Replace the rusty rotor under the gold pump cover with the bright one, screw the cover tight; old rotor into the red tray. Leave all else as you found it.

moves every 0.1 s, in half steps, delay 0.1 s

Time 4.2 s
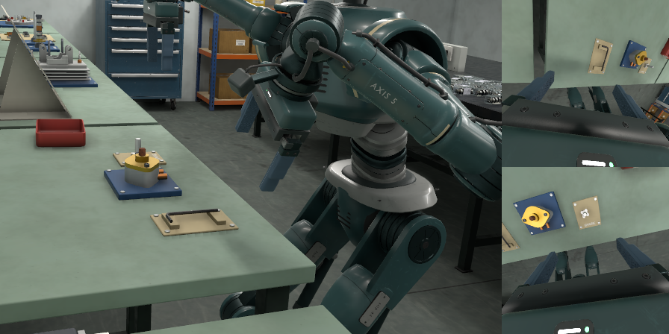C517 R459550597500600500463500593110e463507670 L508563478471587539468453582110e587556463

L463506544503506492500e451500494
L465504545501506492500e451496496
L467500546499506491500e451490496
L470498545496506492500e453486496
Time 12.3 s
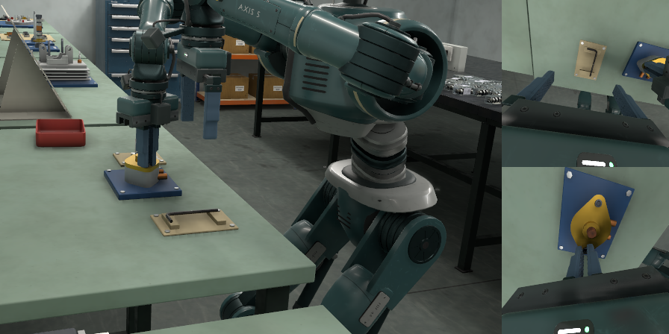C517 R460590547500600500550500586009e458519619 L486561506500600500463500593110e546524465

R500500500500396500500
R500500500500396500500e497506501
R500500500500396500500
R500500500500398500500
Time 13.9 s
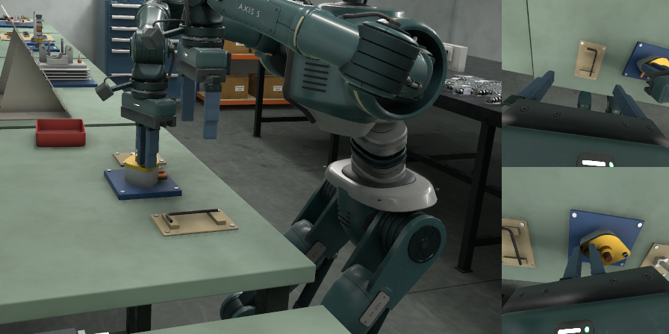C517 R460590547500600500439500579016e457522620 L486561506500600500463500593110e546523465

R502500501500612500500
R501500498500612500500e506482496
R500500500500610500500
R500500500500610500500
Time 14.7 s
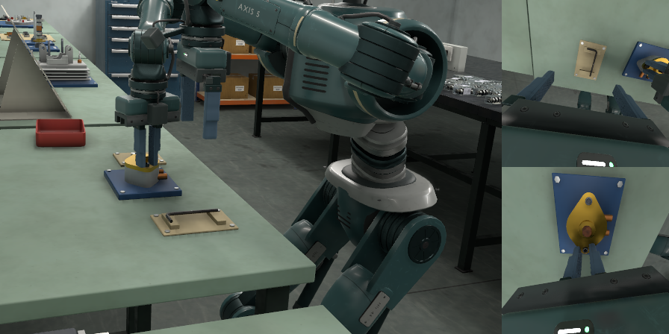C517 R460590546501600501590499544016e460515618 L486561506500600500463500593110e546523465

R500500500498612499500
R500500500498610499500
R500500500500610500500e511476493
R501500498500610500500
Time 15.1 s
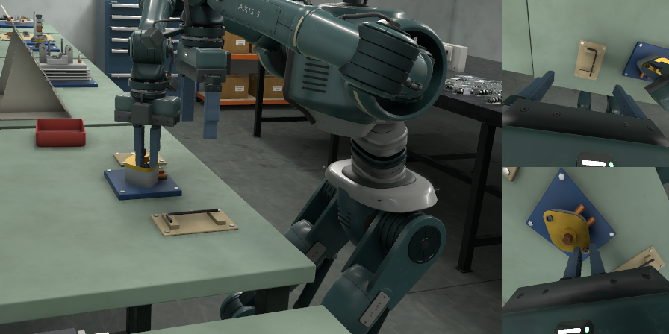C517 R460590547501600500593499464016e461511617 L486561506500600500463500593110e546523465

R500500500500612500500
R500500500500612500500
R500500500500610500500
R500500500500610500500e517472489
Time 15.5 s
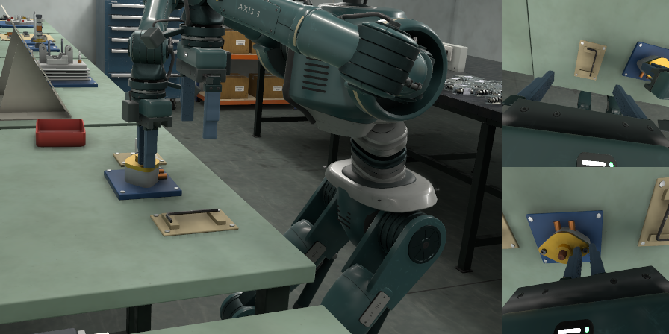C517 R460590546500600500535499406016e464507616 L486561506500600500463500593110e546523465

R500500500500610500500
R500500500500612500500
R500500500500612500500
R500500500500610500500
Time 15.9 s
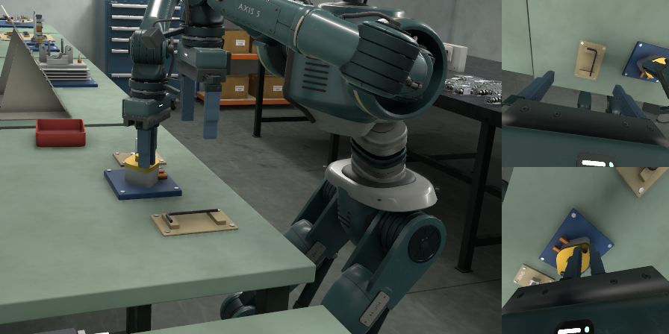C517 R460590546500600500454500411016e468501613 L486561506500600500463500593110e546523465

R500500500500608500500
R500500500500596500500
R500500500500574500484
R500500500500514500500
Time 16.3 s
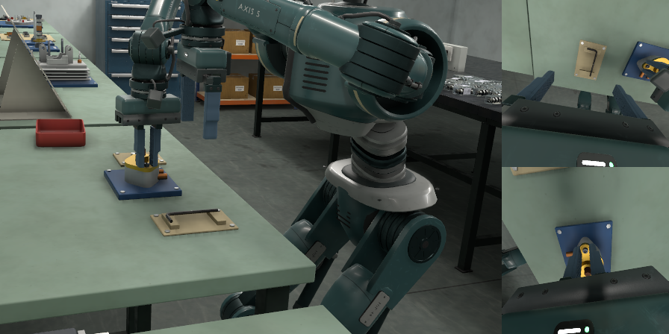C517 R460590546500600500406500466016e472497610 L486561506500600500463500593110e546523465

R500500500500452500500
R500498500500414500500
R500498500500396500500
R500498500500390500500
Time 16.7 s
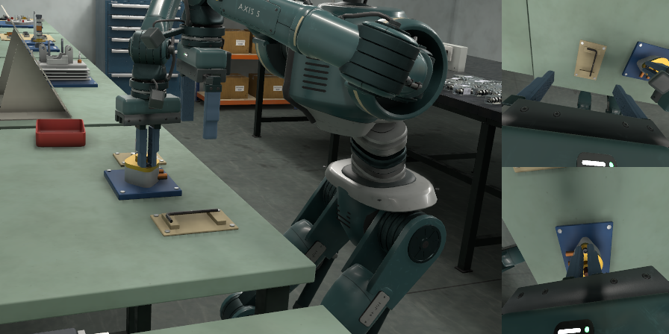C517 R460590546500600500419500441009e470499611 L486561506500600500463500593110e546523465

R500498500500390500500
R500498500500388500500
R500498500500388500500e486522510
R500498500500388500500
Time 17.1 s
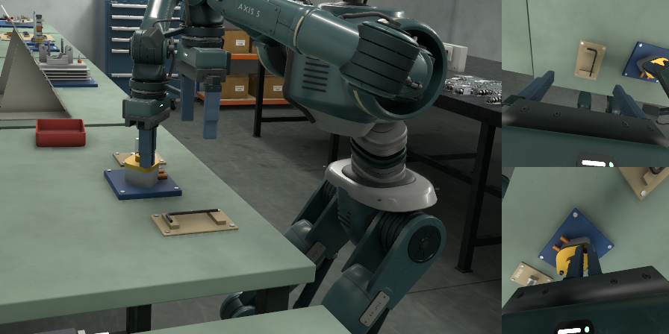C517 R460590546500600500489500401009e465504615 L486561506500600500463500593110e546523465

R500498500500390500500
R500498500500388500500
R500498500500388500500
R501498498500390500500
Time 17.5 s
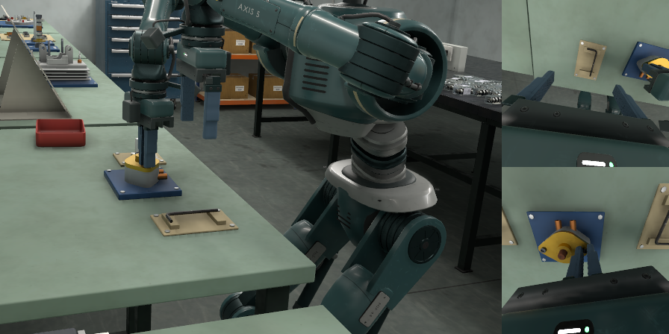C517 R460590547500600500574500432009e461511617 L486561506500600500463500593110e546524465

R501498498500390500500e492516504
R501498498500390500500
R501498498500390500500
R501498498501390498500
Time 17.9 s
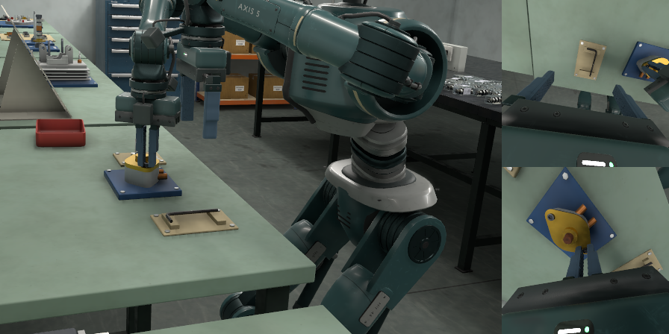C517 R460590547500600500600500498009e460514618 L486561506500600500463500593110e546523465

R501498498501388498500
R501498498500388500500e496510505
R501498498498390499500
R501498498500388500500
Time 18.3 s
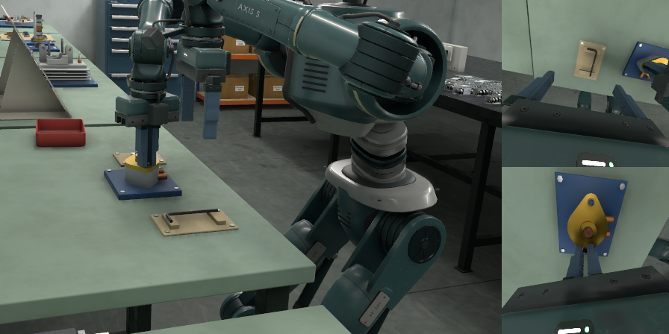C517 R460590547500600501569500573009e459518619 L486561506500600500463500593110e546523465

R500498500500388500500
R502498501500388500500
R502498501501390498500e497508501
R502498501501388498500
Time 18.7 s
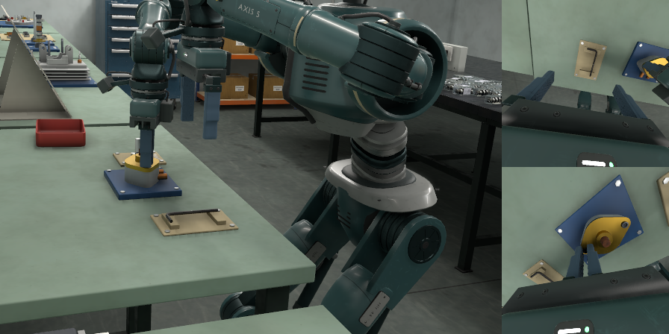C517 R460590546499600500482500598009e457521620 L486561506500600500463500593110e546523465

R502498501500390500500
R500498500500402500500
R500498500502420501500
R500498500502454501500
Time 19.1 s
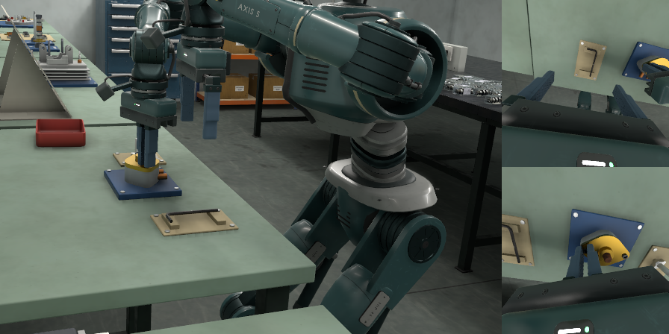C517 R460590546500600500423500564009e457523620 L486561506500600500463500593110e546523465

R500498500500484500500
hold
hold
hold
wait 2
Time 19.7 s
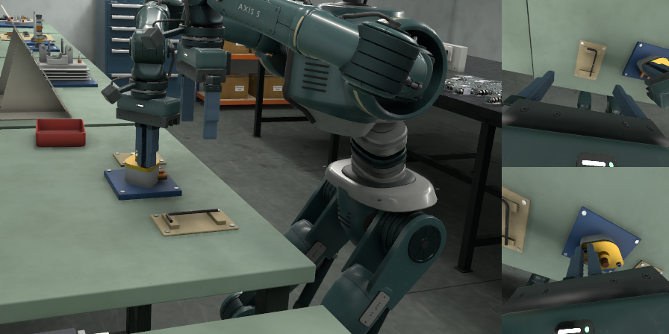C517 R460590546500600500412500548009e457524620 L486561506500600500463500593110e546523465

R502496501
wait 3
R502496501500532500510
R502496501500566500507
R499498502500590500500e504486495
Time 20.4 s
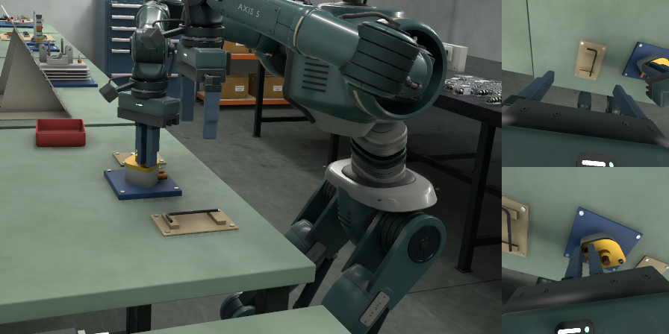C517 R460589546500600500421500561016e457524620 L486561506500600500463500593110e546523465

R499502502500604500500
R500502500500610500500
R500500500500612500500
R500500500500612500500e505482498
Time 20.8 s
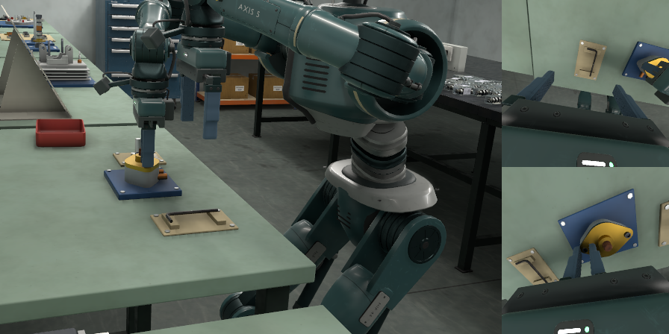C517 R460589547500600501486499599016e457521620 L486561506500600500463500593110e546524465

R500500500500610500500
R500500500500612500500
R500500500500612500500
R500500500500610500500
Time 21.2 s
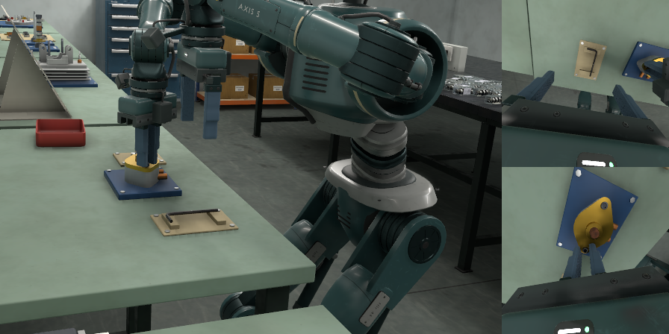C517 R460589547500600501572499570016e459517619 L486561506500600500463500593110e546523465

R500500500499610502500e507480498
R500500500499610502500
R500500500500612500500
R500500500498612499500
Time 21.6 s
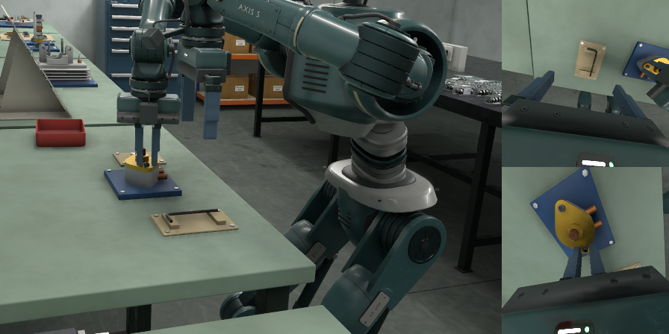C517 R460589547500600501600500504016e460514618 L486561506500600500463500593110e546524465

R500500500500612500500e510476495
R501498498500610500500
R501500498500610500500
R500500500500610500500
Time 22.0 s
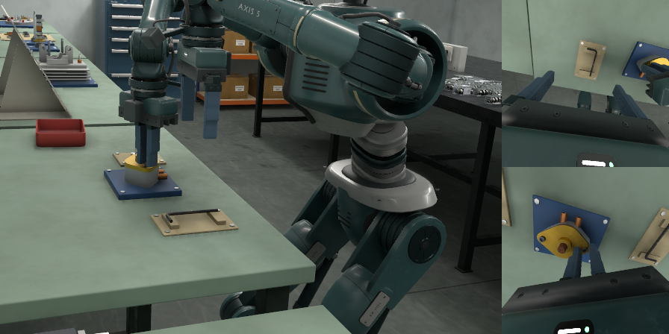C517 R460589546501600500570500429016e462510617 L486561506500600500463500593110e546523465

R500500500500612500500
R500500500499612502500
R500500500499610502500e519470488
R500500500500610500500
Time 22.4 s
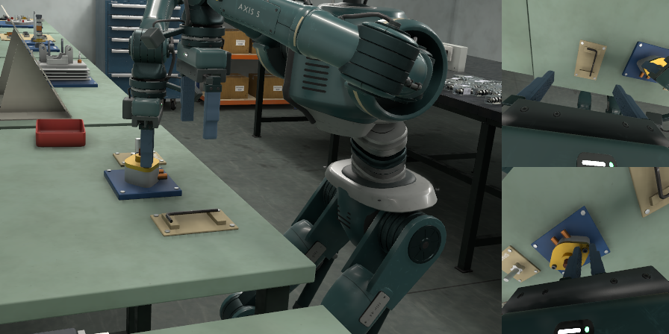C517 R460589546500600499484499401016e465504615 L486561506500600500463500593110e546523465

R500500500500612500500
R499500502500612500500
R500500500500608500500
R500500500500596500500
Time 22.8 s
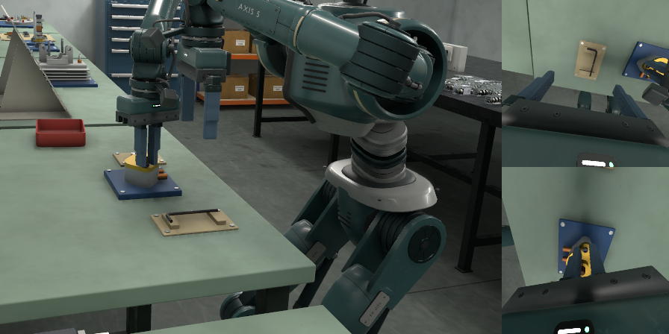C517 R460589547500600500423500437016e469500612 L486561506500600500463500593110e546523465

R500500500500574500484
R500500500500514500500
R500500500500452500500
R500500500500412500500
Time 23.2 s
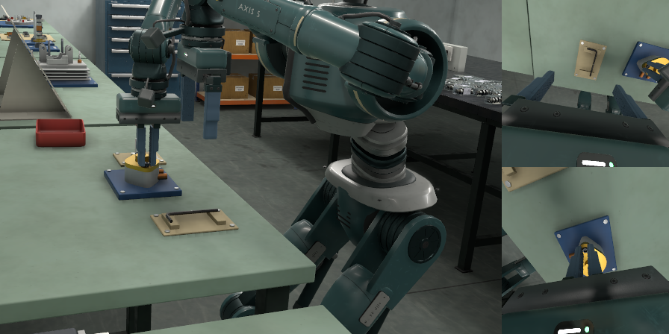C517 R460589546500600500407500464009e472497610 L486561506500600500463500593110e546523465

R500500500500396500500
R500500500500390500500
R500500500501390498500
R500500500501390498500
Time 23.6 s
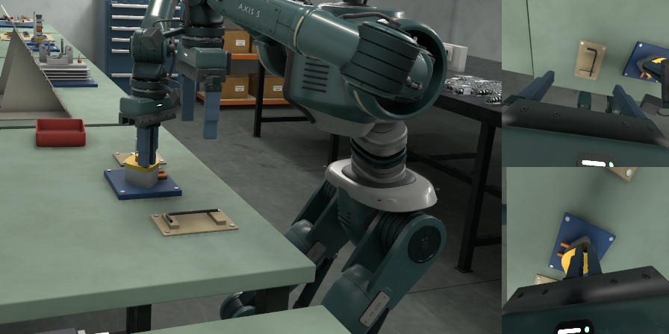C517 R460589546500600500469500405009e466503614 L486561506500600500463500593110e546523465

R500500500500390500500e486520510
R500500500500388500500
R500500500500388500500
R500500500500388500500
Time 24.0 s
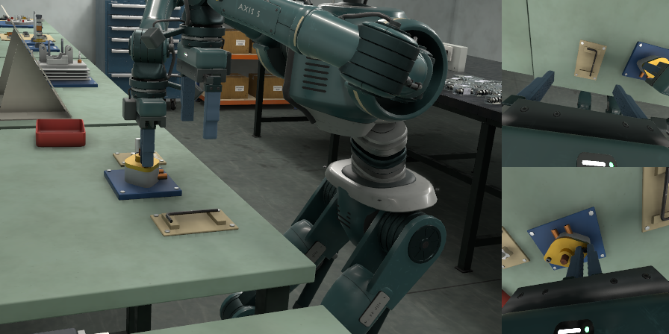C517 R460589546500600500540500408009e463507616 L486561506500600500463500593110e546523465

R500500500500390500500
R500500500501390498500
R500500500501390498500
R500500500500388500500e494514504
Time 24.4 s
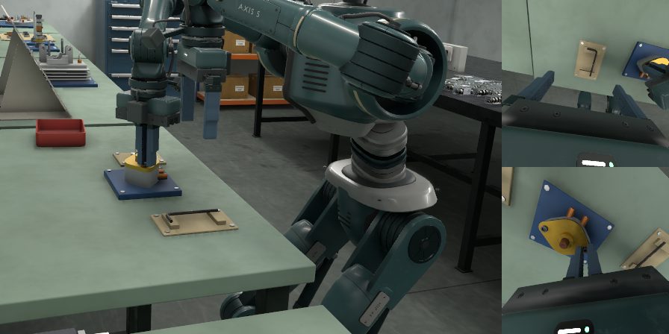C517 R460589546500600500597500478009e460514618 L486561506500600500463500593110e546523465

R500500500500388500500
R500500500500390500500
R500500500500390500500
R500500500500388500500
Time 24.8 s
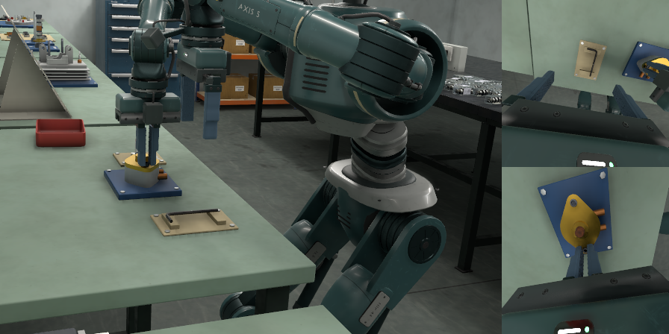C517 R460589546500600500588500548009e459516619 L486561506500600500463500593110e546523465

R500500500500388500500
R500500500500390500500e497508501
R500500500500388500500
R500500500500388500500
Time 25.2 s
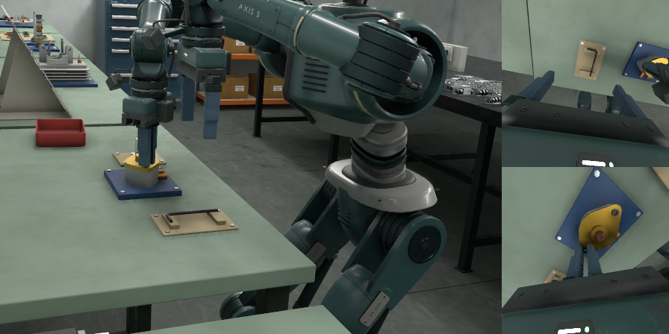C517 R460589547500600500513500599009e458520620 L486561506500600500463500593110e546523465

R500500500500390500500
R500500500502390501500
R500500500502390501500
R500500500500402500500
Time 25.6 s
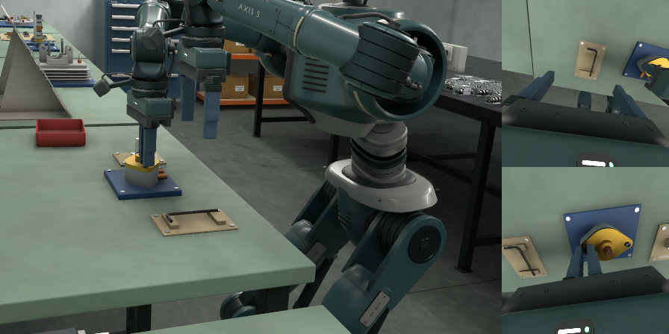C517 R460589547499600500444499583009e457522620 L486561506500600500463500593110e546523465

R500500500500420500500e499502502
R500500500500454500500
hold
hold
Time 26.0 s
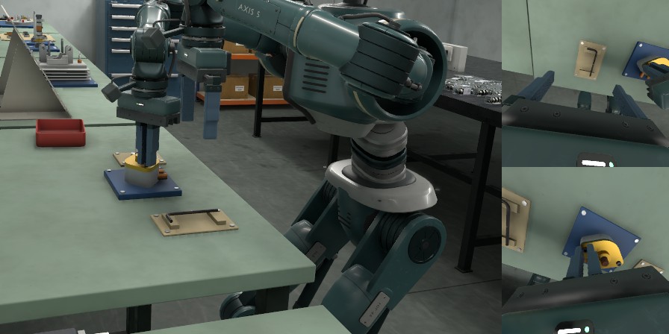C517 R460589547499600500412500548009e457524620 L486561506500600500463500593110e546524465

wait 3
R500502500
hold
hold
R500502500500532500510
R500502500500566500507
R500500500500590500500
